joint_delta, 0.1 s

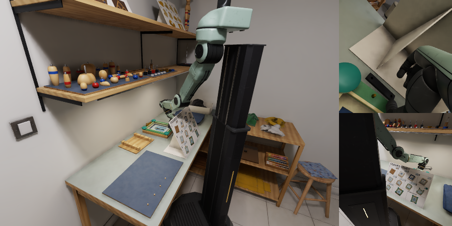R joints 79 30 44 -18 -109 135, 106 -452 49, 11 14 -98, -79 61 0, 35, tips 18 20 135, 20 95 138, 8 52 89, -13 49 80. Torso joints 821. Base. Camera 481 787 741, -23 -90 -38, -97 24 3

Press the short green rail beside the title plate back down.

R499502493498496501502t503497503i500500500m500500500r500500500 B500500500
